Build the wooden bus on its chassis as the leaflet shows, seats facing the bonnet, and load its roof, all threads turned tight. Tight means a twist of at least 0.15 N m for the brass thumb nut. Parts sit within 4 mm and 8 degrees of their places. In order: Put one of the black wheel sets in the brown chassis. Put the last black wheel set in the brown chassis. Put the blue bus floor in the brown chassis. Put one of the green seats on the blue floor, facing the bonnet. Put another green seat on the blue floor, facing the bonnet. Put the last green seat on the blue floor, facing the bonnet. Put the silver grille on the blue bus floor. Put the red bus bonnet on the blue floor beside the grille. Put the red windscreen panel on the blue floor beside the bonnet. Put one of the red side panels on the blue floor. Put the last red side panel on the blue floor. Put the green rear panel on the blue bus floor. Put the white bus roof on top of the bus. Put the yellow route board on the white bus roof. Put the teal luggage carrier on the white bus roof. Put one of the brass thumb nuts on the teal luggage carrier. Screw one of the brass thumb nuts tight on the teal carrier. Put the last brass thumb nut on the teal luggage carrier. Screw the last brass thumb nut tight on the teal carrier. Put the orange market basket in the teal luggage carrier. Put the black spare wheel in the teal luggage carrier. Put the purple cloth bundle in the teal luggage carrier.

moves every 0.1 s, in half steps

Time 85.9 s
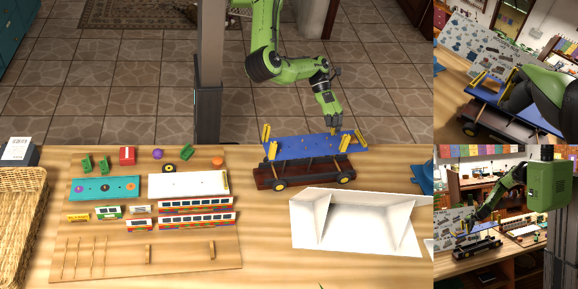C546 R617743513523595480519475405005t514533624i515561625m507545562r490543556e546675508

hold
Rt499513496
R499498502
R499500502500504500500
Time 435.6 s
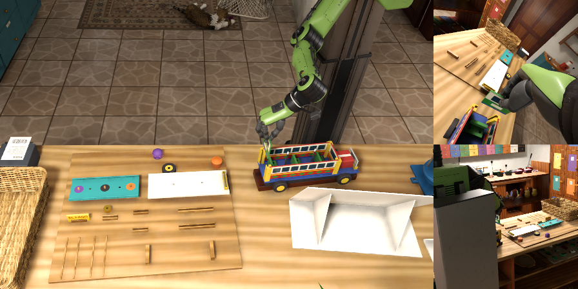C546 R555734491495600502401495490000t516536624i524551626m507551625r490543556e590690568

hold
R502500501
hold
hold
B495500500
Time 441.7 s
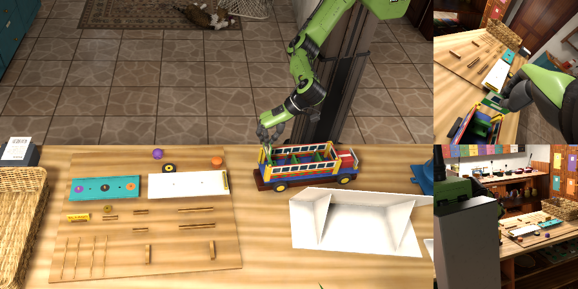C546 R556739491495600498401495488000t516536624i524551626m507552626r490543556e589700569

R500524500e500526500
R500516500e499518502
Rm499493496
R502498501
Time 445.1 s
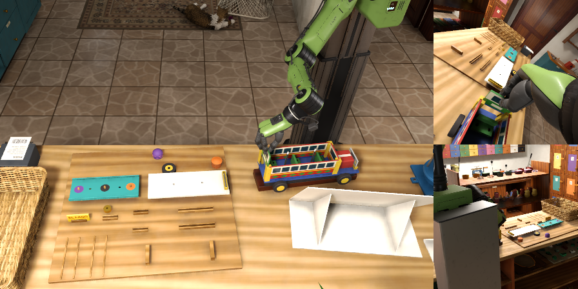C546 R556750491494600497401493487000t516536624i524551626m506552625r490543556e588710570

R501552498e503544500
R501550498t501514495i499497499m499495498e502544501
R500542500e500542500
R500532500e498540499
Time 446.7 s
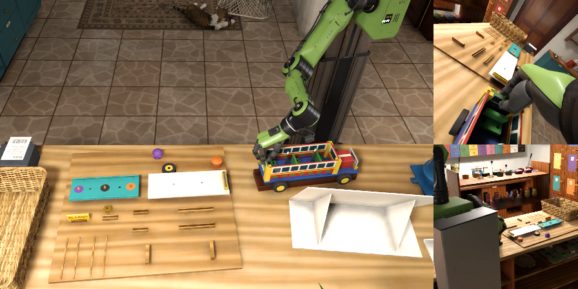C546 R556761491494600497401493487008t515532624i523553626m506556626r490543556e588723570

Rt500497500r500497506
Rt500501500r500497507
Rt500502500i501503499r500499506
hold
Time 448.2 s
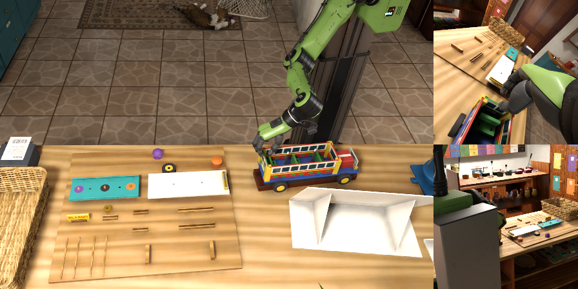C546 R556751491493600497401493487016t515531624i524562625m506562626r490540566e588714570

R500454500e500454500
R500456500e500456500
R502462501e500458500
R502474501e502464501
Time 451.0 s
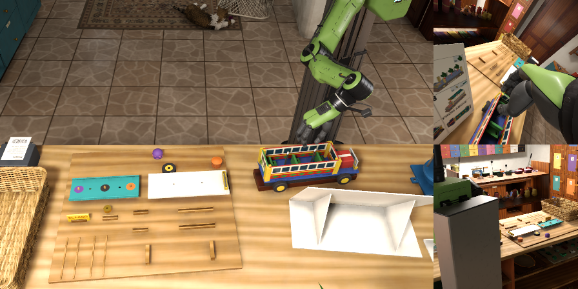C546 R588727480494600496404493474030t515525624i524569625m507569625r490540566e602701558

R503500500 B500500560
B500500565
B500500569
B500500574
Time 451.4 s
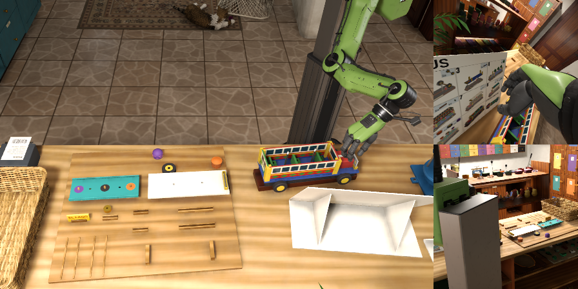C546 R625727467495600495411493455030t515525624i524569625m507569625r490540566e620701546

B500500577
B500500581
B500500583
B500500585
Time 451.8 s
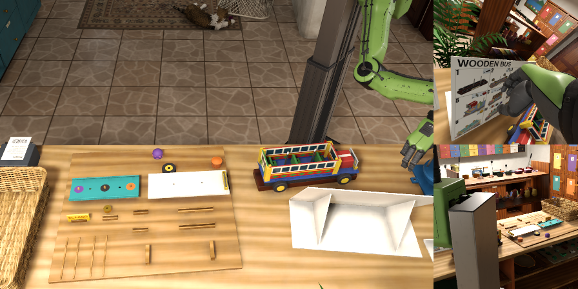C546 R669727461496600494424493435030t515525624i524569625m507569625r490540566e646701537

R502498501 B500500586
B500500587
B500500587
R502500501 B500500586
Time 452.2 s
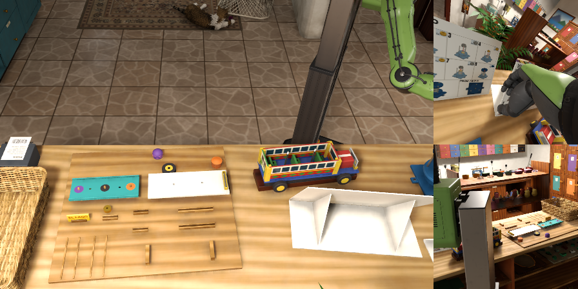C546 R717727466498600494443493418030t515524624i524569625m507569625r490540566e675701534

B500500584
B500500583
B500500580
B500500577
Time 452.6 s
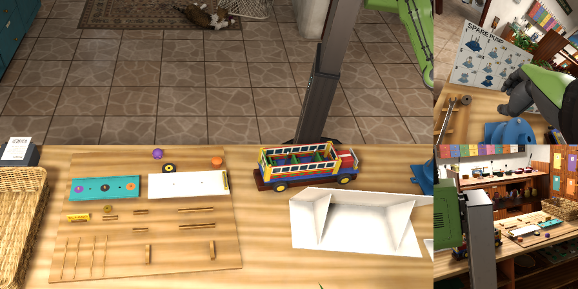C546 R760727483499600493465493407030t515524624i524569625m507569625r490540566e703701538

B500500573
B500500569
B500500564
B500500559
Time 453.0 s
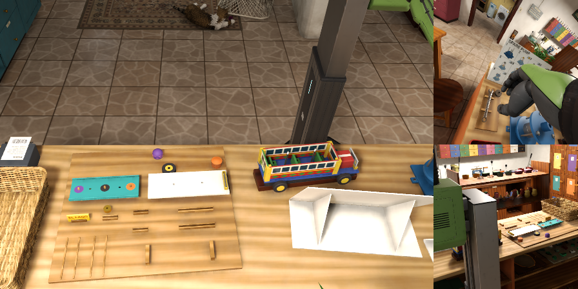C546 R793727504501600493485493401030t515524624i524569625m507569625r490540566e726701547

B500500553
B500500547
R498500499 B500500540
B500500533
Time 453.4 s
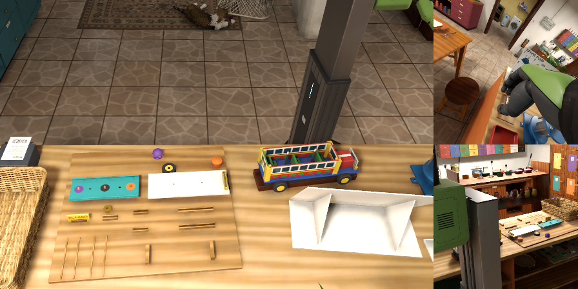C546 R811727521502600493497493400030t515524624i524569625m507569625r490540566e740701556

B500500526
B500500520
R500498500 B500500512
R498498499
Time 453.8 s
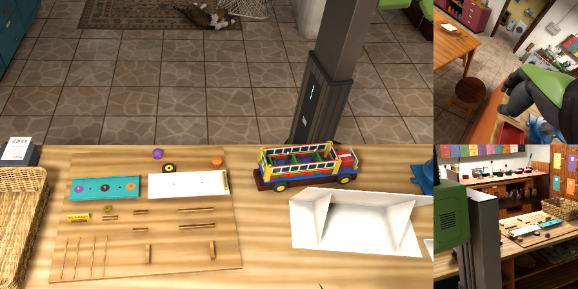C546 R819727531502600493505493400030t515524624i524569625m507569625r490540566e745701560

B497500500
B492500499
B486500498
R497498500 B481500498
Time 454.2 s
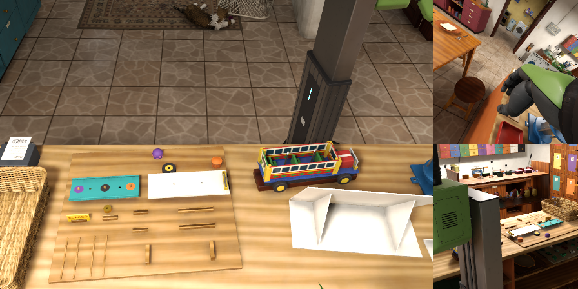C546 R817728531502600493505493400030t515524624i524569625m507569625r490540566e742701559

B475500497
B469500496
B464500496
B459500495
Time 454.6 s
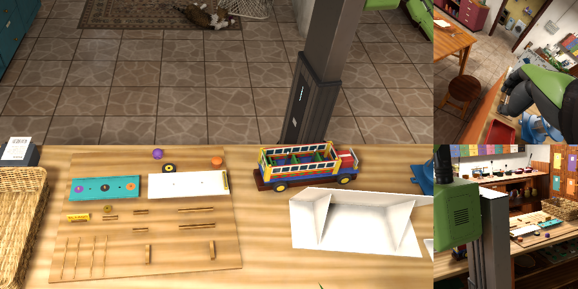C546 R804727527502600493504493400030t515524624i524569625m507569625r490540566e729701556

B454500495
B450500494
B446500494
B442501493
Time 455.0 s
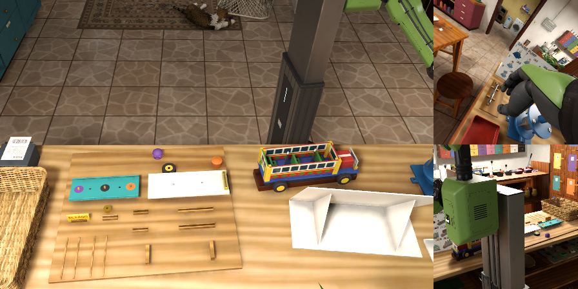C546 R785727521502600493503493400030t515524624i524569625m507569625r490540566e708701551

B438501493
B434500494
B432500495
B429501492
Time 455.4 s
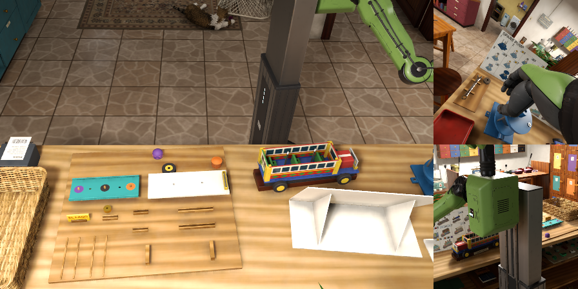C546 R752727513502600493501493400030t515524624i524569625m507569625r490540566e679701544

B427501491
B426501493
B425500493
B424501493
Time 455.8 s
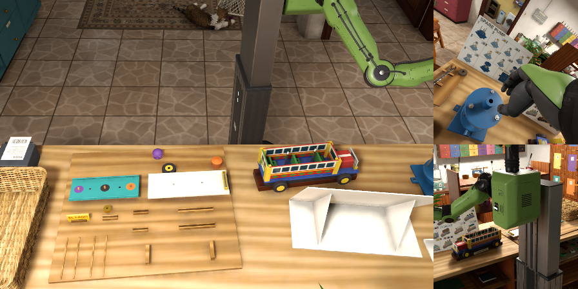C546 R722727505502600493498493400030t515524624i524569625m507569625r490540566e646701537

B424501492
B425501492
B425500493
B426500493
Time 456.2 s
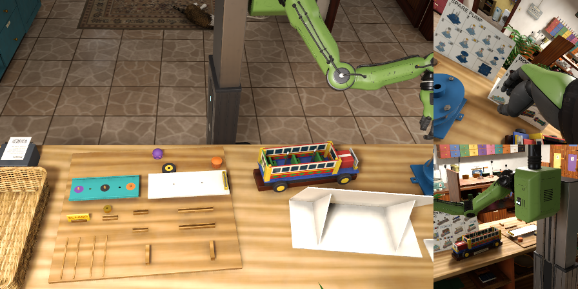C546 R683727496502600493496493400030t515524624i524569625m507569625r490540566e611701531

B427501492
B429501491
B431501493
B435500495
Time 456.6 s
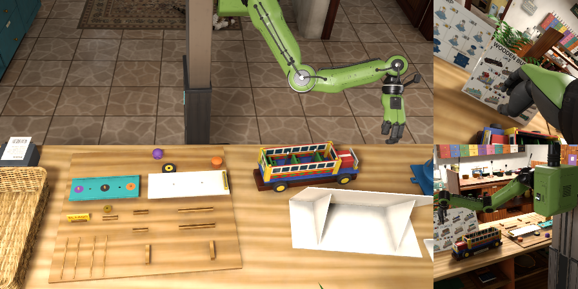C546 R649727489502600493493493400030t515524624i524569625m507569625r490540566e579701526

B438500495
B442500494
B445500493
B449500494
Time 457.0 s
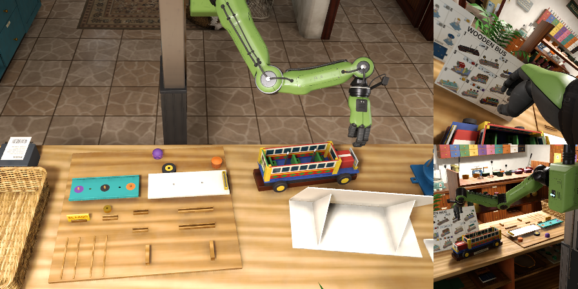C546 R622727485501600493492493401030t515524624i524569625m507569625r490540566e553701523

B454500494
B459500495
B464500496
B469500496
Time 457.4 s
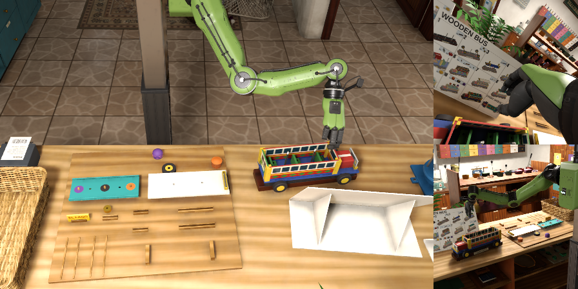C546 R604727482501600493490493401030t515524624i524569625m507569625r490540566e533701521

B475500497
B480500498
B486500498
B491500499
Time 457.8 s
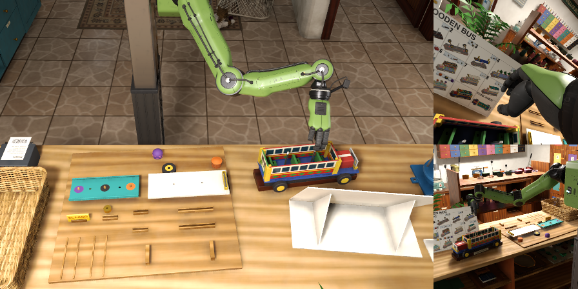C546 R592727480501600493490493401030t515524624i524569625m507569625r490540566e524701519

hold
hold
hold
hold
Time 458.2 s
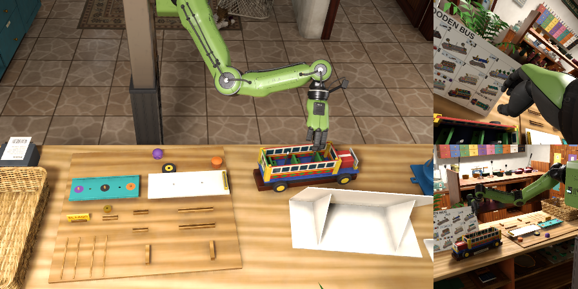C546 R592727480501600493489493401030t515524624i524569625m507569625r490540566e523701519

hold
hold
R500494500
R502484501e500484500
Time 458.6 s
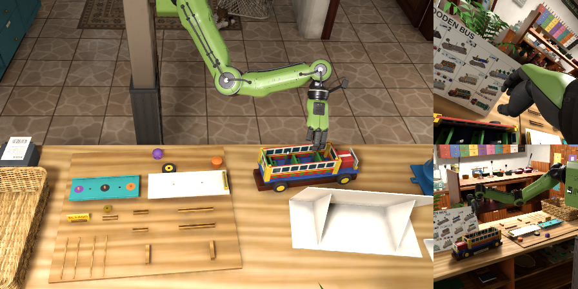C546 R592727480501600493489493401030t515524624i524569625m507569625r490540566e523701519

R502476501e500476500
R499482502e499480502
hold
hold
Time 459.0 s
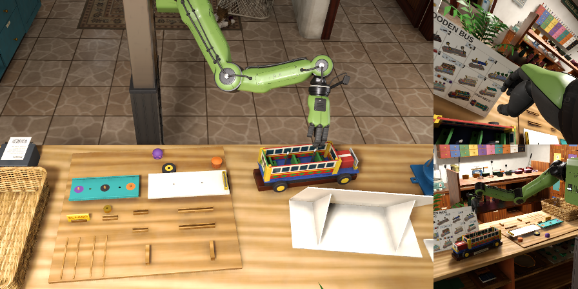C546 R592723480501600493490493401030t515524624i524569625m507569625r490540566e523697519

hold
hold
hold
R505506497497490500500
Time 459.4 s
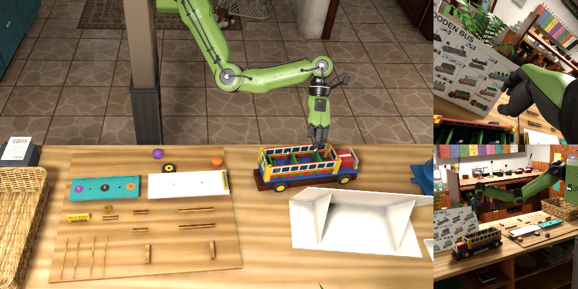C546 R592724480501600493490493401030t515524624i524569625m507569625r490540566e523697519

R512518492493476502500
R521534489486462501500
R525542487483452498500
R523542489480450496500
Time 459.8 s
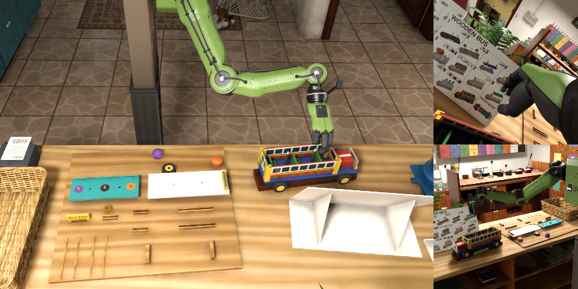C546 R596730477503599485514485402030t515524624i524569625m507569625r490540566e517700518

R518538492477448493500
R508532499475448489500
R500528503477448487500
R489526504479448487500
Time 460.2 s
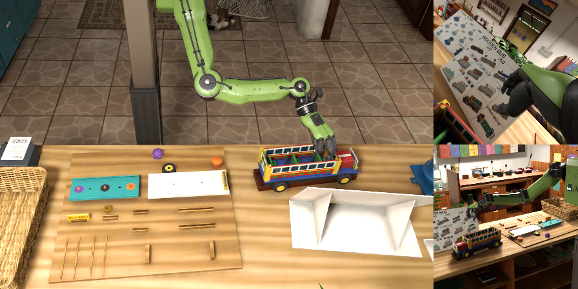C546 R598737476518594472547467418030t515524624i524569625m507569625r490540566e503701513

R480522504484448488500
R472520505488448492500
R466518508494446498500
R462518510499444504500
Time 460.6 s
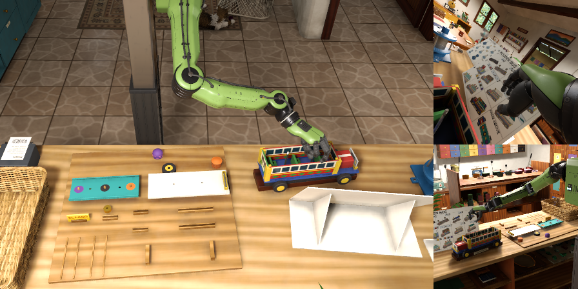C546 R594741476533590473572457445030t515524624i524569625m507569625r490540566e488688503

R461518511505446512500
R460518513508448518500
R461516511511450523500
R462514510512452526500
